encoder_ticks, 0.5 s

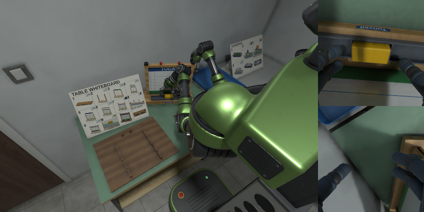R joints 7 36 89 -5 -82 -163, 723 -290 171, 11 10 -99, -92 38 -6, 60, tips 0 -39 145, 12 37 146, -12 38 146. L joints -31 36 74 -42 -101 -93, 652 -38 85, 16 -7 -98, 45 90 1, 79, tips 0 48 146, 12 -48 147, -12 -48 147. Torso joints 539. Base. Camera -45 468 874, 58 -35 -73, -51 -86 1
2123,2462,3064,1990,1120,191,60,0,-39,145,12,37,146,-12,38,146,1692,2460,2894,1571,902,987,79,0,48,146,12,-48,147,-12,-48,147,539,0,0,2048

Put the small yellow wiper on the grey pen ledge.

2123,2462,3063,1990,1121,191,60,0,-39,145,12,38,146,-12,38,146,1682,2340,3205,1519,884,942,80,0,49,146,12,-48,147,-12,-48,147,539,0,0,2048
